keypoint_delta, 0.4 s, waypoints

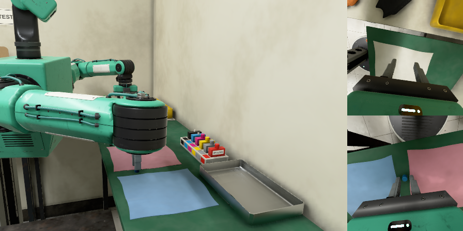R -115 401 892, 0 100 0, -34 0 94, 25. L -230 333 1389, 0 100 0, 94 0 33, 50. Base. Camera 428, 1 25 97, 100 -2 0

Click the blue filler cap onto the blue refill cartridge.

R500511500 L500500500 B500500500
